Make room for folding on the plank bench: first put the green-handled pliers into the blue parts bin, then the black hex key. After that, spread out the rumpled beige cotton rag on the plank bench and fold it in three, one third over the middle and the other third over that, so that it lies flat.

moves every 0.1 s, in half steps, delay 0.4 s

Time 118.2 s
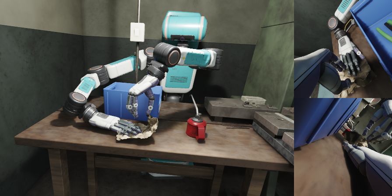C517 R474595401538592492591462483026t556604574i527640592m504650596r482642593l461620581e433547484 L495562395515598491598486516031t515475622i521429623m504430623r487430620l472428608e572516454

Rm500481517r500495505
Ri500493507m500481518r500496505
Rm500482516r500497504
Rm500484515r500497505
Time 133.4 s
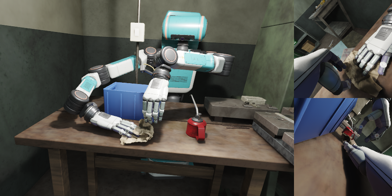C517 R475594398533594494593466483026t556604574i527640592m504650596r482641593l461620581e435546481 L503564392502600506534493594032t515476622i521430623m504429623r487430620l472428607e584521450

L502502516500538500500t499496500m499504500r500506500l500504500e523486496
L503500514500536500500t499496500i500502500m499504500e521498498
L500502514499536501500t500496500m500504500l500503500e518510498
L502504513499536501500t500496500i500501500m500504500l500502500
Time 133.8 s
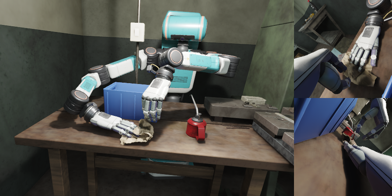C517 R475594398533594494593466483026t556604574i527640592m504650596r482641593l461620581e435546481 L503564395503600504558495581022t516473622i521437623m505434623r487438620l472436607e589522449

Rm498485514 L500506514501536501500t500495500i500503499m500504500e511506500
Ri500491509r501496504 L499512516501536501500t500495500i500503499m500504500l500501500e508500500
L499516516500536500500t500498500i500499500m500501500e503508500
L498522517500536500500t501493497i500502499m500501499e500520500
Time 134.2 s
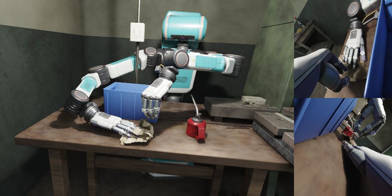C517 R475594398533594494592466483026t556604574i527640592m504650597r482641593l461620581e435547481 L504564399504600502579496562014t515468622i521440622m504439623r487443620l472440608e594521449

Rr500497504 L495526517500534500500t500499500i500494501m500501500l500499500
L495526511500526500500t500499501i500498501l501500500
L495524506500516500500i500497501l500501500
L494526503i500501500l500501500
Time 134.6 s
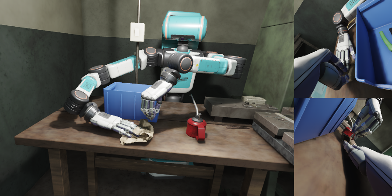C517 R475594398533594494592466483026t556604574i527640593m504650597r482641593l461620581e435546481 L504566402503600501591497541006t515463622i521442622m504443623r487443620l472441608e596523449

Rr500497504 L492530500i500502499
L492528500i500503499
L494526500i500501500
Ri499492509r500498502 L496516499i500498501
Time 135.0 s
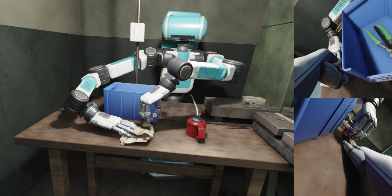C517 R475594398533594494592466483026t556604574i527640592m505650597r482641593l461620581e435547481 L503572405503600500598497522005t515462622i521439622m504444623r487443620l473441608e595528449

Li500499501
Li500501500
Rm498485515r501497503 Lt500495498r500502500l500501500
L501504499t501490496i500504499m500502499r500504500l500504500
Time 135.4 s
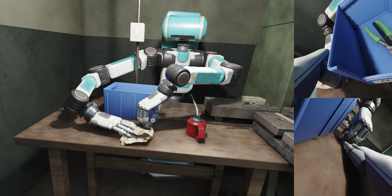C517 R475594398533594494592466483026t556604574i527640592m505650597r482641593l461620581e435547481 L502578405503600500598497521004t515461622i521441622m504444623r487443620l472441608e594531449

L501508499t501490496
L500512497t500495499i500502500m500501500
L499516499t500499500
L499520499t500500501i500499500r500501500
Ri499491509 L501522499i500499500r500502500l500501500
